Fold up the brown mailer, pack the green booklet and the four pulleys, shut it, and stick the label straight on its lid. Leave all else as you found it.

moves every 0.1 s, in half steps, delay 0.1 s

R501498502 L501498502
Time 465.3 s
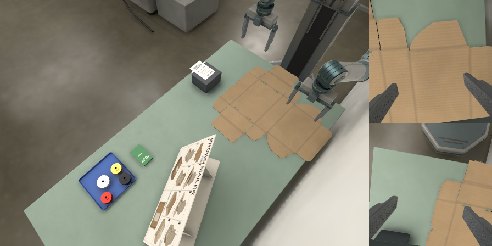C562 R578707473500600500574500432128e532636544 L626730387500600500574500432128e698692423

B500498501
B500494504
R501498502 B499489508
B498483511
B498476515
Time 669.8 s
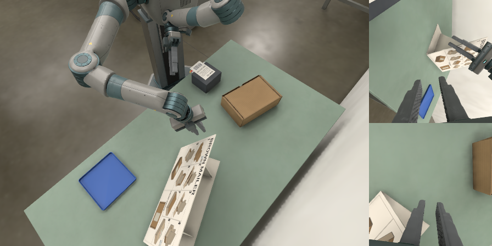C562 R508719356533594509590465526022e408646384 L478707426504541409535414463034e534635447

hold
hold
hold
R503496503 L502496504
R504496504 L503496506
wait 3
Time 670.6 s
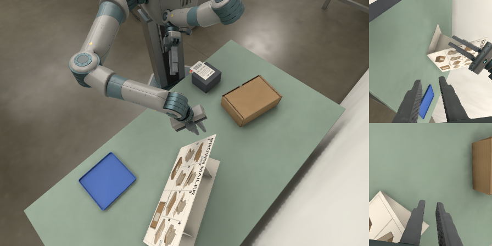C562 R508719356533594509590465526022e409646384 L478706427504541409535414463034e534635447

R500498503
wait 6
B498501502
B489503512
B474505526
L500496508 B459508540
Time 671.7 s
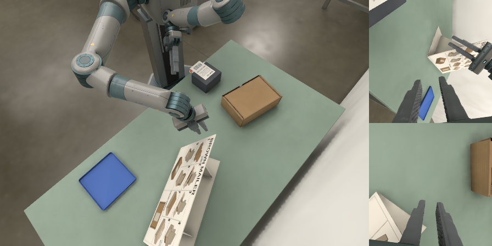C562 R513720361533594511589465529022e412646387 L481707430508541409536414464034e536635454

B449510551
B442512557
B441512559
B445511555
B454508547
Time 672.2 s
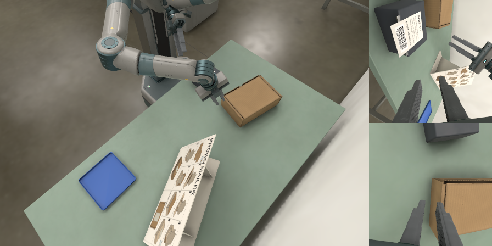C562 R535718403530594517582466546022e431646406 L489706464525541412542414472034e539635496

B466506535
B481504520
hold
hold
hold
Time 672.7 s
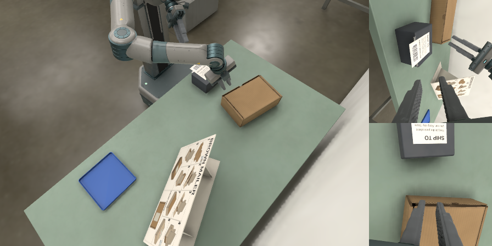C562 R540719416529594519579466551022e437647413 L490706474531541414544414475034e538635511

hold
hold
hold
hold
hold
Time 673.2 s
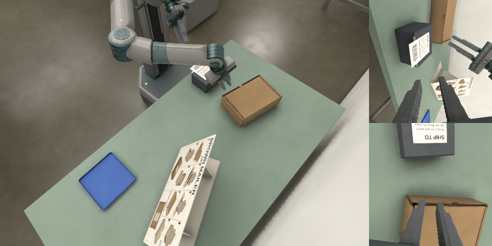C562 R540719416529594519579465551022e437646413 L490706474531541414544414475034e538635510

hold
hold
hold
R513490462493504495478 L510528501502502492500e504518500
R527484419485508490500 L523558496504504484500e509542499
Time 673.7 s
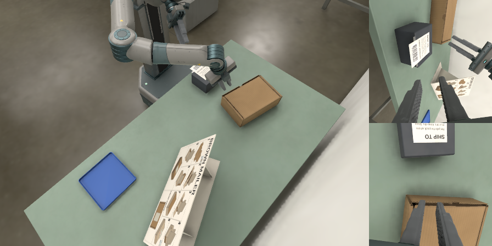C562 R541719415529594518579465551017e437646413 L491707474531541414543414475034e538636510

R541478384478510485500 L533582492505506476500e512566500
R545474372475512485500 L534584491505506476500e524580505
R544474370473512486500e518502503 L526562497503504482500e523566507
R541472376475512485500e532498507 L514536501
R529480411480508489500
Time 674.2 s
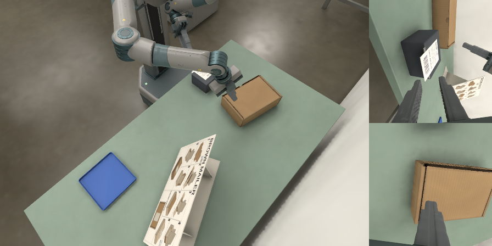C562 R549715390539592502579466551000e441646413 L496721472534539414530409471034e541648510

R516488449
hold
hold
hold
hold
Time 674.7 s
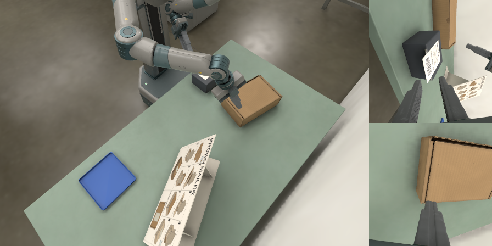C562 R551713384542591496579466551000e442645414 L496722472534539414530409471034e541649511

L510508478e529516513
L522520455e556540528
L535528440e575562542
L539532440e578568547
L539528452e569566547
L533522465e557558543
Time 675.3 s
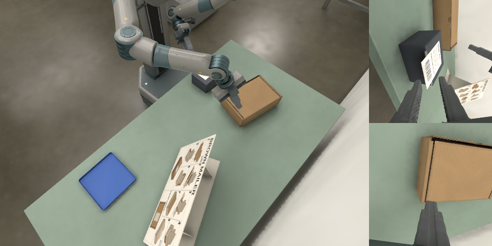C562 R551714384542591496579466551000e442645414 L501726464535539415530409471034e550657515

L520512479e541538531
hold
L503500498
hold
hold
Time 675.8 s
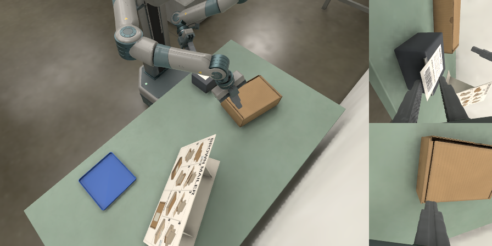C562 R551713384542591496579466551000e442645414 L505729459534539414530409471034e557665521

L501498502500500500466
hold
hold
hold
hold
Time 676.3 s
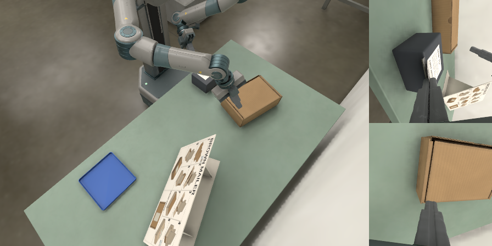C562 R551713384542591496579466551000e442645414 L505728459535538414530409472000e557664521

hold
L501494502e512504509
L509478495e527504519
R499496503 L519454484e537490524
L529430474
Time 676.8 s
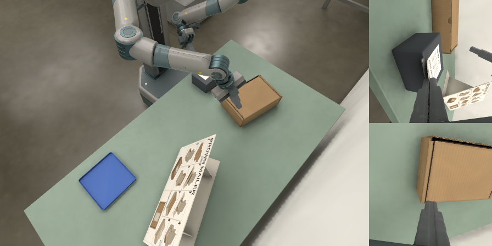C562 R551714384542591496579466551000e442645414 L505727458534539414530409471000e558665522

L538416466
L536408467
L530404473e533422518
Re506502503 L524402481498502501500e533420520
L535418477498508501500
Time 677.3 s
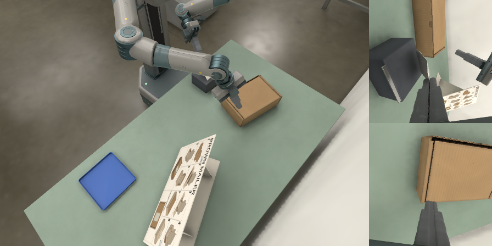C562 R551713384542591496579466551000e442645414 L513709452534539415530409470000e567652526

L562446459498514501500
L591474438500518500500e575452572
Re507508500 L608490423500522500500e578464582
L614498417499522498500e567470575
L615504415499520498500e553486564
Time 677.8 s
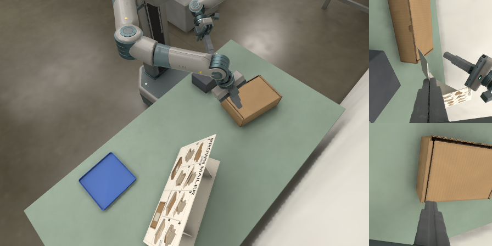C562 R551713384542591496579466551000e442645414 L527702441526539412527410467000e577643536

L614508413498516501500e536496546
L614512410500512500500
L611514409500510500500
L611516409500508500500e505518504
L611518409500508500500e496522493
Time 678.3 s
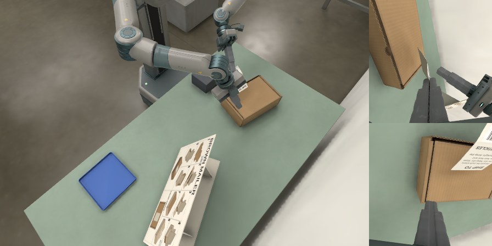C562 R551713384542591496579466551000e442646414 L551705421517539410524409465000e584642545

L611520409e487524482
L593518425500506500500e484528477
L560510451e487522482
Le492512491
hold
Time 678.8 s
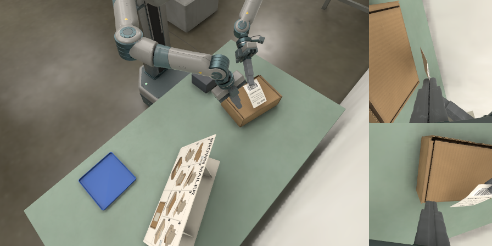C562 R551714383542591496579466551000e442645414 L567708407513540409523410464000e583645543

hold
hold
hold
hold
R519504509508498493500 L497518506498498501500
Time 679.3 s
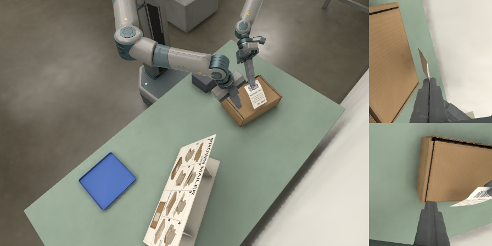C562 R551713384542591496579466551000e442645414 L568708407513539409523410464000e583645542

R538512517517496485500 L493538511
R554518522523494480500 L491554517500496500500
R561520522526494478500 L489560520
R561520522525494476500 L486558524499498498500
R558520524524494477500 L480556530e501554506
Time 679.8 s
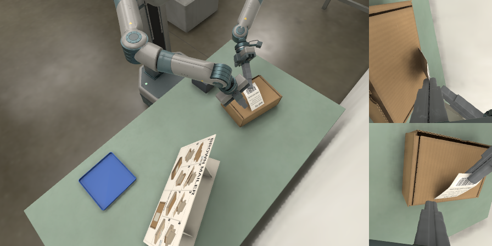C562 R559717386551586508573452548000e446651415 L566716409515540409523410464000e583652543

R551524524518496483500 L480554533
R542530524 L479550531
R535534524e544524516 L486536524
R530538524
R523540519
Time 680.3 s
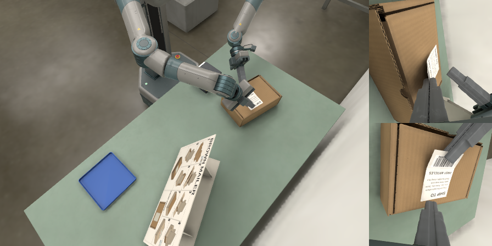C562 R569723391558580518568441545000e455661418 L563726414515539409523409465000e584662545

R514540515 L498500504
R505530509
hold
hold
hold
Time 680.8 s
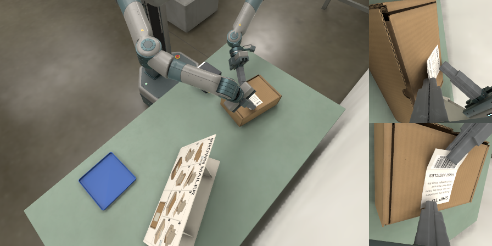C562 R571728392558579518567441544000e456663419 L562727414515539409523409465000e584662545

hold
hold
L500494507500500500514
L498490513500500500509
L495482531
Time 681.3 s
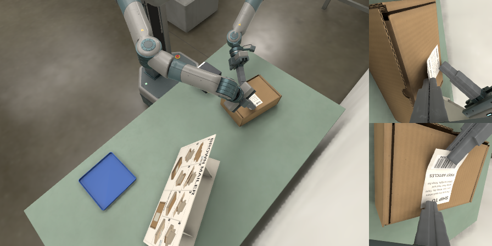C562 R571728392558579518567441544000e457663419 L563727414515539409523409465008e584662545

L492472546503500501500
L494466541511492503500
L507468519522484501500
L521480481532476500500
L537490453537472499500
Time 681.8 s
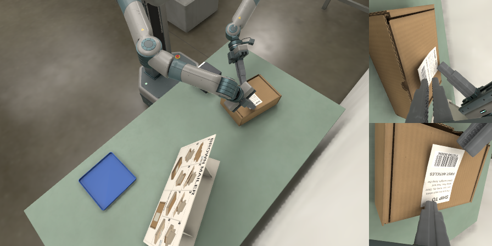C562 R571728392558580518567441544000e457663419 L563722419521547414526413459008e584651544

L555498431539470500500
L562502420538470501500e389450393
L561502418535472500500e393500405
Re507506505 L555504424532474500500e394540414
Re507506505 L541518444526480501500e411566431
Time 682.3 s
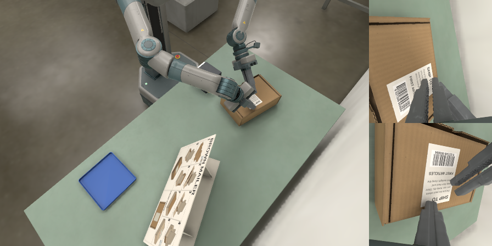C562 R571728392558579518567441544000e457663419 L573722405535564432535424445008e568640528

L524534465e437574456
L505538497e478560485
L487528526e510528506
L476514546e532500523
L466506557e537480527
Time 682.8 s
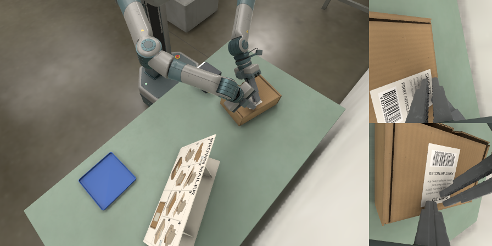C562 R571728392558579518567441544000e457663419 L576727401539571441539429441008e559650520

L462504562
L458504564
L458504564
L460504563
R498482501 L466484552
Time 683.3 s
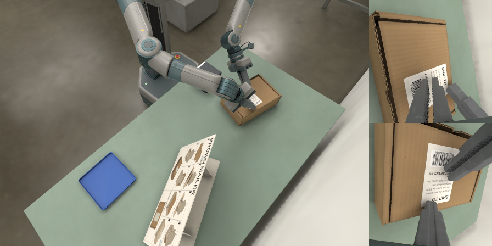C562 R571728392558579518567441544000e457664419 L569728412539570440538428442008e566645526

R497450499 L477450536e513454514
R497436499 L489436520
L494446510
R496472505
hold
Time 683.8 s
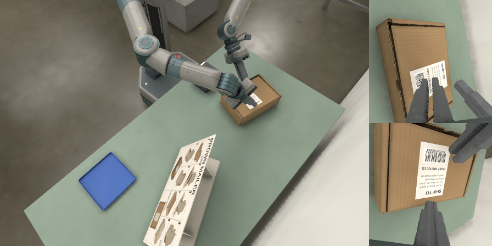C562 R571721392558580517568441544000e455660418 L565720418539570440539429441008e569637529

hold
L501498502
R491488501500500500540 L508492507501500502540
R462462494500500500540 L537470520505500504540
R431432485500500500540e437466479 L573448534511500507534
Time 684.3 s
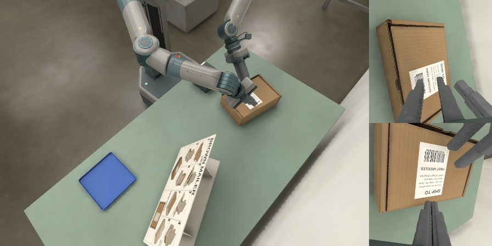C562 R570719391558580518568441544031e454659417 L566719418538571441539430441048e570636530

R406410478500500500529e415456473 L598428545515500510500
R395400478e409448475 L607420549516500512500
R392398477 L608418550516500512500
R399406478 L602426547516500512500
R429434486 L573446534
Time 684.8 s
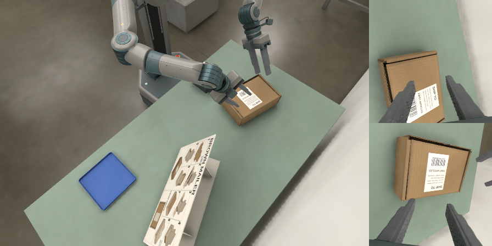C562 R550701386558580517568441544060e434649412 L587705427533580449544439434060e579625541

R461462493
hold
L505496504
hold
R499496505 L500496504500500500500
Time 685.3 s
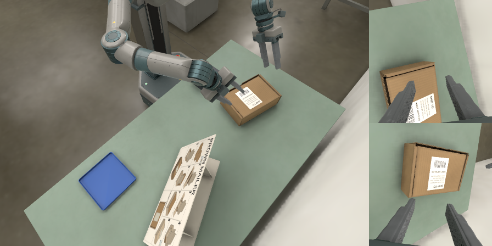C562 R545697385558580518568441544060e430647412 L592701429532582452545442432060e581624544

hold
hold
hold
hold
hold
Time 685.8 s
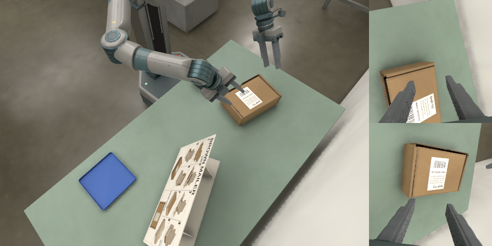C562 R545697385558580518568441544060e430647412 L592701429531582452545442432060e581624544

hold
hold
hold
hold
hold
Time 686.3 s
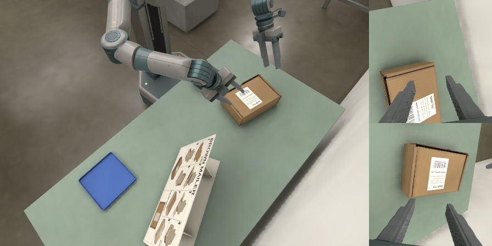C562 R545697385558580518568441544060e430647412 L592701429531582452545442432060e581624544

done
